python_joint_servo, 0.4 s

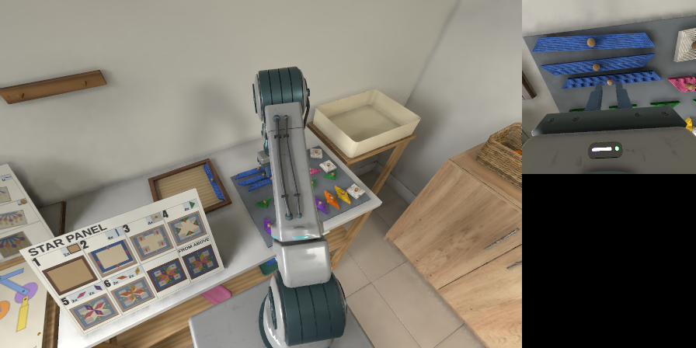R joints 17 51 -7 94 9 35 -29, 572 -205 62, 0 0 -100, 0 -100 0, 24. Torso joints 569. Base. Camera -6 116 798, 60 -28 -75, -43 -90 0
arm.servo_j([0.297, 0.891, -0.116, 1.643, 0.153, 0.611, -0.499])
arm.gripper.move(0.024)
torso.move(0.569)
base.move(0.000, 0.000, 0.000)

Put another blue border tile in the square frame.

arm.servo_j([0.308, 0.904, -0.110, 1.640, 0.152, 0.601, -0.512])
